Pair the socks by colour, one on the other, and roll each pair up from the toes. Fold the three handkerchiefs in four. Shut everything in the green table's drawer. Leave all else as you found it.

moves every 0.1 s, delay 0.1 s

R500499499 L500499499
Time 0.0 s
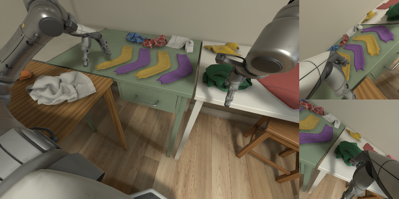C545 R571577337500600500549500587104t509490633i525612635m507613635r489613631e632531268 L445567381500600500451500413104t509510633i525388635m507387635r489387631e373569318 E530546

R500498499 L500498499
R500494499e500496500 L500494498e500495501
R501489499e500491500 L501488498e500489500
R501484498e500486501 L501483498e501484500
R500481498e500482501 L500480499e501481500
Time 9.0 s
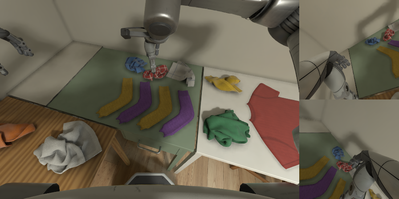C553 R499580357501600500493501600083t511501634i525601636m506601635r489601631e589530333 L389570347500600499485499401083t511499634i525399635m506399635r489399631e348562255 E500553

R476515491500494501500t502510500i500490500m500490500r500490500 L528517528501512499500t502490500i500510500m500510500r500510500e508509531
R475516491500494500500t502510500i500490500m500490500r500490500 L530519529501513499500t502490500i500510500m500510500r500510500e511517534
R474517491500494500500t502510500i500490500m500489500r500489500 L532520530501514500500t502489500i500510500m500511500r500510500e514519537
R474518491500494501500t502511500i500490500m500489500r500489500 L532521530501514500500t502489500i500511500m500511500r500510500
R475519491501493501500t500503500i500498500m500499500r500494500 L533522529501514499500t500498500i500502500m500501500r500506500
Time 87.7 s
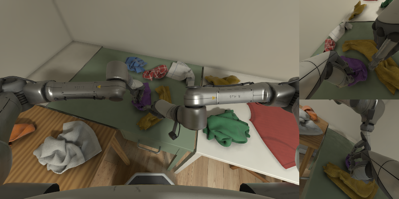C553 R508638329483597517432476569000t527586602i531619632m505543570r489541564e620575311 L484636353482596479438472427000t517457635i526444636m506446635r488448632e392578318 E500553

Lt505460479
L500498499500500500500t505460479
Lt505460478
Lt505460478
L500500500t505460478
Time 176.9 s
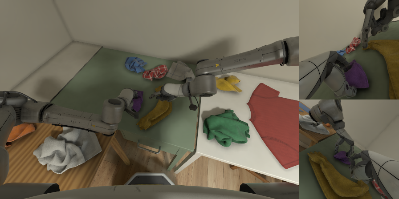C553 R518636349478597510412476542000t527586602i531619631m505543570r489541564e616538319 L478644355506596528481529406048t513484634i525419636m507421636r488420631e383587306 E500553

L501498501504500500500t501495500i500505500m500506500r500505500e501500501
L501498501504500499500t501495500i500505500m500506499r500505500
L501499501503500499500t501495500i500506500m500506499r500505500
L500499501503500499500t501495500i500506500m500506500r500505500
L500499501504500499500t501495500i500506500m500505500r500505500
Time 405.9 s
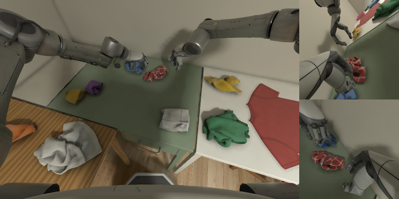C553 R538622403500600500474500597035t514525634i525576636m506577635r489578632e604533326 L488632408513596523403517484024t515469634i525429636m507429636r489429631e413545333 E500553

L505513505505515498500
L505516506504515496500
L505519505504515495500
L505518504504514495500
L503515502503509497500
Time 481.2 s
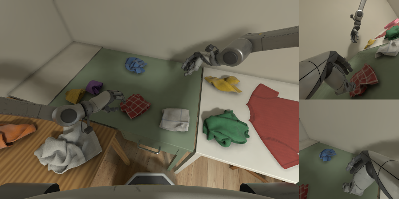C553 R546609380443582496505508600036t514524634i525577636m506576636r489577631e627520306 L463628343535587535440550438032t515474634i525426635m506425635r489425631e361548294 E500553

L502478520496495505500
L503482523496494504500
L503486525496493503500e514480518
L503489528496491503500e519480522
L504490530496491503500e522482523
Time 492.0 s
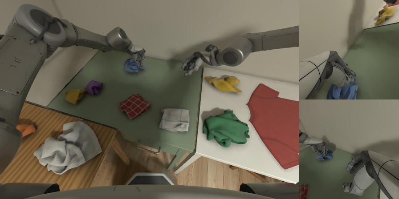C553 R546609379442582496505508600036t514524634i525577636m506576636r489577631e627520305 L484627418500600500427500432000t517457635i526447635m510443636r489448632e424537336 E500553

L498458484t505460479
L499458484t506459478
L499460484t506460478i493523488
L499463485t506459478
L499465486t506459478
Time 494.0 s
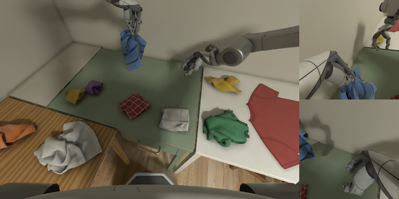C553 R546609379442582496505508600036t514524634i525577636m506576636r489577631e627520305 L484569396500600500427500432000t517456635i525447635m510442636r489448631e416486315 E500553

Lt505460478
Lt505460478
Lt505460478
Lt505460478
Lt505460478
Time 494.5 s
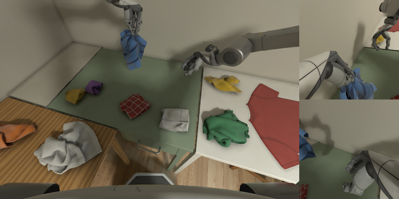C553 R546609379442582496505508600036t514524634i525577636m506576636r489577631e627520305 L484569396500600500427500432000t517456635i525447635m510442636r489448631e416486315 E500553

L499499499t505460478
Lt505460478
Lt505460478
Lt505460478
Lt505460478
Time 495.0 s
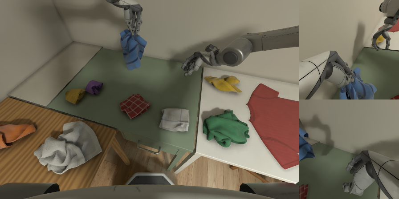C553 R546609379442582496505508600036t514524634i525577636m506576636r489577631e627520305 L484569396500600500427500432000t517456635i525447635m510442636r489448631e416486315 E500553

Lt505460478
Lt505460478
Lt505460478
Lt505460478
Lt505460478
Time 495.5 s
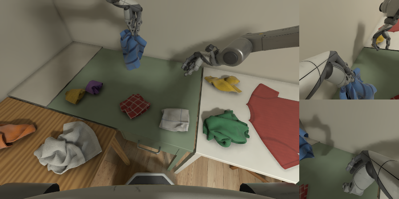C553 R546609379442582496505508600036t514524634i525577636m506576636r489577631e627520305 L484569396500600500427500432000t517456635i525447635m510442636r489448631e416486315 E500553

Lt505460478
Lt505460478
Lt505460478
R495501499500500502500 L499499498500503500500t505460478
R490503501501500503500 L499499496500506500500t505460478
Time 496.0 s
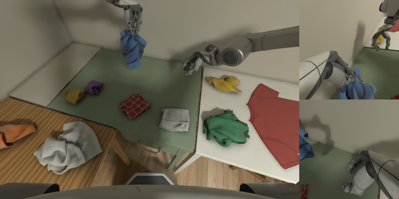C553 R546609380442581496505508600036t514524634i525577636m506576636r489577631e627521305 L484569396500600500426500433000t517456635i525447635m510442636r489448631e416487315 E500553

R487505502502500505500 L499499496500510500500t505460478
R484505503502500506500e491508512 L499498495500512499500t505460478
R483507503502501507500e488507514 L499498494500513499500t505460478
R480506504502501507500e484504517 L499498494500514500500t505460478
R480508504502501507500e482506518 L499499493500516500500t505460478
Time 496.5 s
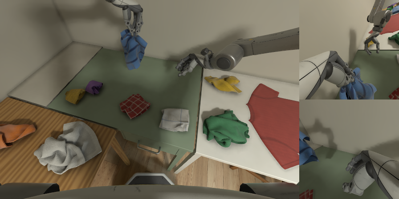C553 R538612382433574499505506600036t514524634i525577636m506576636r489577631e622523311 L484568394500600500413500451000t517456635i525447635m510442636r489448631e411492317 E500553

R479508504503501508500e482508518 L500498493500516500500t505460478
R480509505503501508500e485515516 L499499493500516500500t505460478
R479509504502500508500 L499498493499516500500t505460478
R480508504502500508500 L500498493499516500500t505460478
R481507505503501508500 L500498494500515500500t505460478
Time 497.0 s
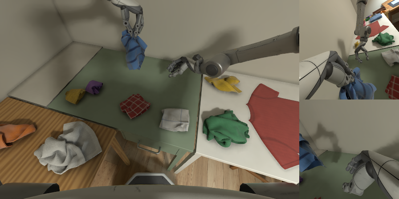C553 R527617386423564501504503600036t514524634i525577636m506576636r489577631e616530318 L484568391500600500402500479000t517456635i525447635m510442636r489448631e409498320 E500553

R482507504503501508500 L500499494500514500500t505460478
R483506503502501507500 L500499494500513500500t505460478
R485506502502501506500 L500499494500512500500t505460478
R487505502502501505500 L500498495500510500500t505460478
R492502501501500503500 L499499497499506500500t505460478
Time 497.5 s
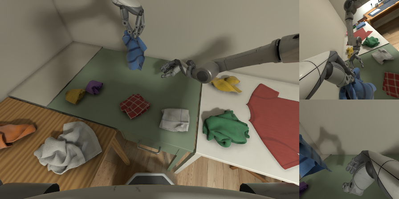C553 R518620388416554505505500600036t514524634i525577636m506576636r489577631e612540322 L484568388500600500400500502000t517456635i525447635m510442636r489448631e410502323 E500553

R497500499e494502504 L499499498t505460478
Lt505460478
Lt505460478
Lt505460478
Lt505460478
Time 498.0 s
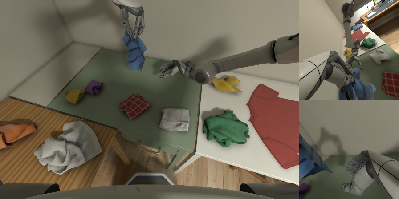C553 R517620388415553504505500600036t514524634i525577636m506576636r489577631e611540322 L484568388500600499400500504000t517456635i525447635m510442636r489448631e411502323 E500553

Lt505460478
L500500500t505460478
Lt505460478
Lt505460478
Lt505460478
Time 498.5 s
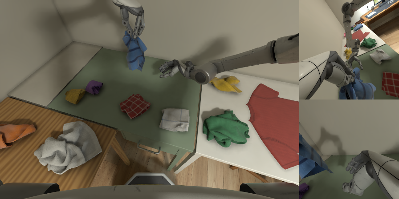C553 R517620388415553504505500600036t514524634i525577636m506576636r489577631e611540322 L484568389500600499400500504000t517456635i525447635m510442636r489448631e411503323 E500553

L500499498t505460478
Lt505460478
Lt505460478
Lt505460478
Lt505460478
R492500500 Lt505460478
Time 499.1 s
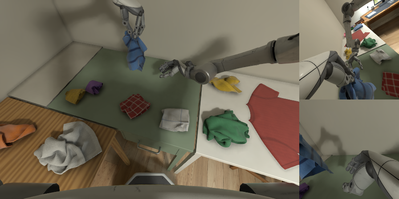C553 R518620388415553505505500600036t514524634i525577636m506576636r489577631e611540322 L484568389500600499400500504000t517456635i525447635m510442636r489448631e411503323 E500553

R479500504500501501500 Lt505460478
R470501506500502501500 Lt505460478
R468501506501502501500 Lt505460478
R471501506501502502500 Lt505460478
R474501506 Lt505460478
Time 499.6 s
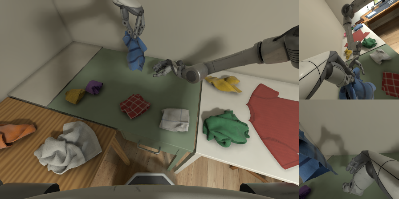C553 R506621392415552506507499600036t514524634i525577636m506576636r489577631e601543328 L484568389500600499400500504000t517456635i525447635m510442636r489448631e411503323 E500553

R476501506500502502500 Lt505460478
R478501506 Lt505460478
R480502505501502501500 Lt505460478
R482501505501502501500 L500499499t505460478
R483501505 Lt505460478
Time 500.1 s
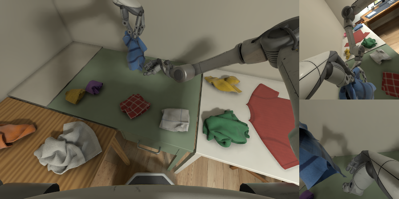C553 R494622395413549509510500600036t514524634i525577636m506576636r489577631e591546332 L484568389500600499400500504000t517456635i525447635m510442636r489448631e411503323 E500553

R484501505500501501500 Lt505460478
R485502504500501502500 Lt505460478
R487502504 Lt505460478
R491501503501502501500 Lt505460478
Lt505460478
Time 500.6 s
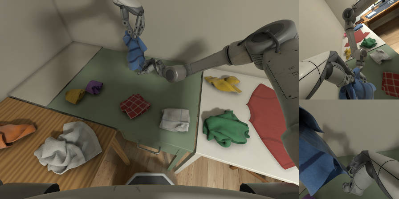C553 R486624399412547510511500599036t514524634i525577636m506576636r489577631e585549334 L484568389500600499400500504000t517456635i525447635m510442636r489448631e411503323 E500553

Lt505460478
R501498498500500500500 Lt505460478
Lt505460478
Lt505460478
Lt505460478
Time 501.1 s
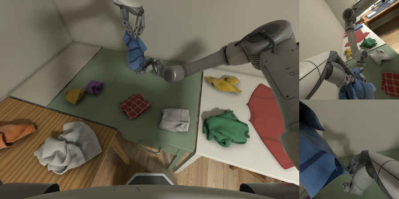C553 R485624399412547511512499599036t514524634i525577636m506576636r489577631e585549334 L484568389500600499400500504000t517456635i525447635m510442636r489448631e411503323 E500553

Lt505460478
R501499499 Lt505460478
Lt505460478
Lt505460478
Lt505460478
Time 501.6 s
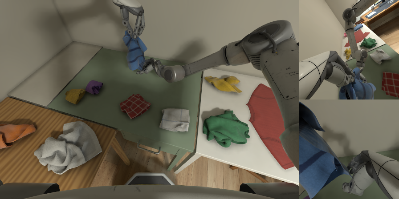C553 R486624399412547511512499599036t514524634i525577636m506576636r489577631e585549334 L484568389500600499400500504000t517456635i525447635m510442636r489448631e411503323 E500553

Lt505460478
Lt505460478
Lt505460478
Ri500499500m500499500 Lt505460478
Rt500503501i500495500m500495500r500497500 Lt505460478
R500498499t501504501i500494500m500494500r500496500 Lt505460478
R500497499t501505500i500494500m500494500r500496500 Lt505460478
Rt501506500i500494500m500494500r500496500 Lt505460478
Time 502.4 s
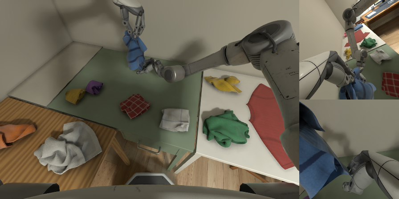C553 R486624399412547511512499599028t515527635i525571636m506571636r489574631e585549334 L484568389500600499400500504000t517456635i525447635m510442636r489448631e411503323 E500553

R500497498t501506500i500494500m500494500r500496500 Lt505460478
R500497499t501505500i500494500m500494500r500496500 Lt505460478
Rt501505500i500494500m500494500r500496500e498499500 Lt505460478
Rt501505500i500494500m500494500r500496500 Lt505460478
Rt501505500i500493500m500494500r500496500 Lt505460478
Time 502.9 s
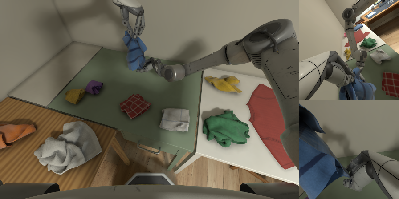C553 R486623400412547511512499599010t516536635i525562636m506562636r489568631e585548334 L484568389500600499400500504000t517456635i525447635m510442636r489448631e411503323 E500553

Rt501505500i500493500m500494500r500496500 Lt505460478
Rt501505500i500493499m500494499r500496500 Lt505460478
Rt501505500i500494498m500494499r500496500 Lt505460478
Rt501505500r500496500 Lt505460478
Rt501507500r500496500 Lt505460478
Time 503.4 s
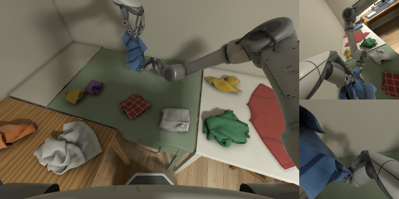C553 R486623399412547511512499599000t517541635i526554636m506553636r489561631e585548334 L484568389500600499400500504000t517456635i525447635m510442636r489448631e411503323 E500553

Rt501509497i498496499r500494500 Lt505460478
Rt503525490i496487495m499492496r500492500 Lt505460478
Rt505538481i493479490m499487493 Lt505460478
Rt506542477i492477488m499486492 Lt505460478
Rt506540478i492478489 Lt505460478
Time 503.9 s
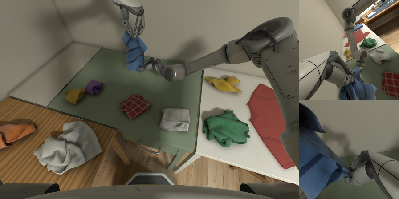C553 R486623399412547511512499599000t517544635i527553635m506552636r489552631e585548334 L484568389500600499400500504000t517456635i525447635m510442636r489448631e411503323 E500553

Rt505540478m499488493 Lt505460478
Rt505540478 Lt505460478
Rt505540478 Lt505460478
Rt505540478i493477488 Lt505460478
Rt505540478 Lt505460478
R503499498500500499500t505540478 L499500498t505460478
R512499499499499496500t505539478 L498503498500498500500t505460478
R520499500497498494500t505539478 L496506499499496499500t505460478
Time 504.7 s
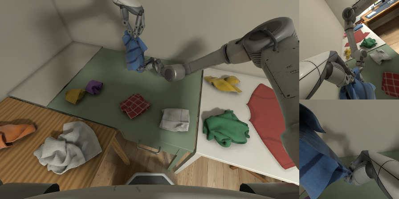C553 R487623399413548511512500599000t518545635i525554636m507552636r489551631e586546334 L484568389500600499400500503000t517456635i525447635m510442636r489448631e411503323 E500553

R526499500496498493500t505539478 L495507499498495499500t505460478
R529497499496498491500t505539478 L494508499498494499500t505460478
R530494499496497490500t505539478 L493509498498493499500t505460478
R530490498496497489500t505539479i493476488 L492510498498493499500t505460478
R530487497496497489500t505539479 L492511499497493499500t505460478
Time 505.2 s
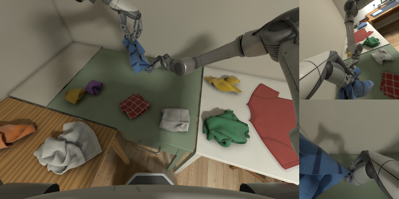C553 R502622400421561504509505599000t518545634i526554636m507552636r489551631e595538331 L481573388502600496400502492000t517456635i525447635m510442636r489448631e407504322 E500553

R528482496495496488500t505539479 L492512499497492499500t505460478
R527479495494496487500t505539479 L492513498497492499500t505460478
R524475494495496487500t505539479 L492512498497492499500t505460478
R520472493495496487500t505539479 L491513499497491499500t505460478
R516469492494496487500t505538479 L490513499497491499500t505460478
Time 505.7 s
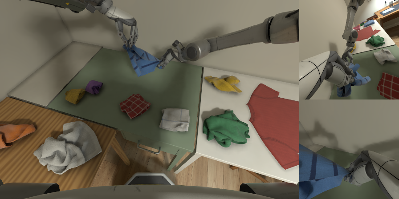C553 R517613398437577493505513599000t518546634i526555636m507552636r489551631e603526325 L477580388505599490402502478000t517457635i525447635m510442636r489448631e402507321 E500553

R512466491494497486500t505538479 L489514499497491499500t505460478
R508464491494496486500t505538479 L490514498497491499500t505460478
R503463491494496486500t505538479e487470497 L490513498497491499500t505460478
R498463490494496487500t505538479e482470498 L491513499497491499500t505460478
R493463490494496487500t505538479 L491513499497491499500t506460478
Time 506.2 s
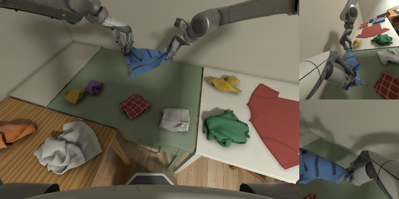C553 R523596393458589481503522598000t518546634i526555636m507552636r489551631e600508321 L472588388508599485408502462000t517457635i525447635m510442636r489448631e398510320 E500553

R489464490494496487500t505538479 L491513499498492499500t506460478
R484465490494496487500t505538479 L491512499498492499500t506460478
R480466489495497488500t505538479 L492512498497492500500t506460478
R478469490495497489500t505538479 L492511499497492500500t506460478
R477472491495497489500t505538479 L493510499498493499500t506460478
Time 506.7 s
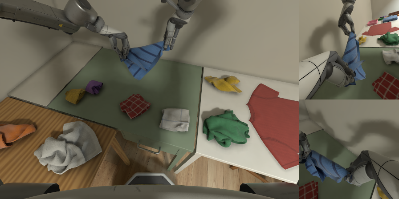C553 R517578388480593470503531595000t518546634i526555636m507552636r489551631e586495321 L468595388512597481414501448000t517457635i525447635m510442636r489449631e395513319 E500553

R477476491496497490500t505538479e462488504 L494509499498494499500t506460478
R477480492496497491500t505538479e464490503 L495508498498495499500t506460478
R478483493497498493500t505538479 L495508498499495500500t506459478
R482487494498499495500t505538479 L496506499499496500500t506459478
R492493496499499497500t505538479 Lt505460478
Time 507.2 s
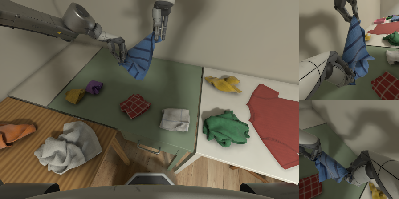C553 R506567384496593463505537593000t518546634i526555636m507552636r489551631e570490321 L464600388516597480420500440000t517457635i525447635m510442636r489449631e393515319 E500553

R499497498t505538479 L501499499500499500500t505460478
Rt505538479 Lt506459478
Rt505538479 Lt506459478
Rt505538479 Lt506460478
Rt505538479 Lt505460478
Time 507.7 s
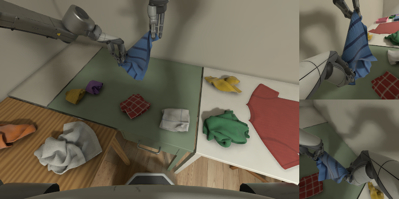C553 R505566384498593462505538593000t518546634i526555636m507552636r489551631e569489321 L464600388516597479421500439000t517457635i525447635m510442636r489449631e392515319 E500553

R502500499t505538479 L501498498t506459478
Rt505538479 Lt506459478
Rt505538479 Lt506460478
Rt505538479 Lt505460478
Rt505538479 L501499499t506459478
